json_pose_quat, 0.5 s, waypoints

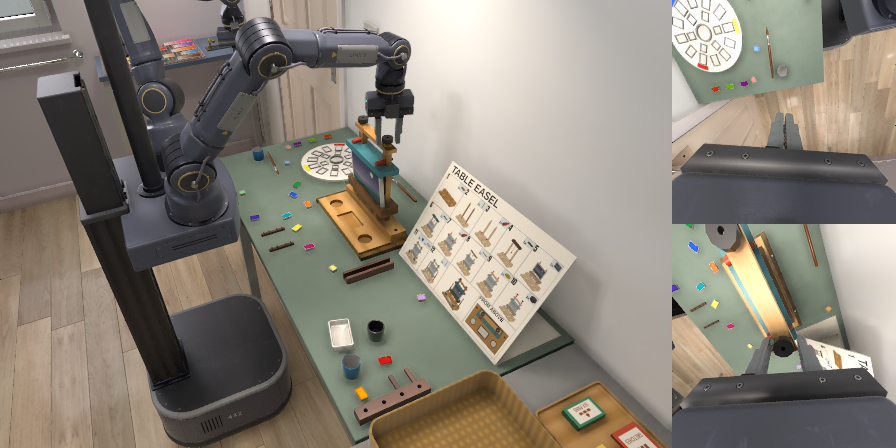R 544 -277 299, 0 1 -100, 94 -34 -1, 38. L 338 333 328, 1 0 -100, -96 26 -1, 2. Base. Camera -22 -1257 911, 31 73 -62, 91 -41 -4
{"right": {"position": [0.544, -0.277, 0.299], "rotation": [0.005, -0.817, -0.576, 0.000], "gripper": 0.038}, "left": {"position": [0.338, 0.333, 0.328], "rotation": [0.005, -0.606, 0.795, -0.005], "gripper": 0.002}, "base": [0.000, 0.000, 0.000]}

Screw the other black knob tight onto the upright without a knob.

{"right": {"rotation": [0.003, -0.378, -0.926, -0.002]}, "left": {"gripper": 0.006}}
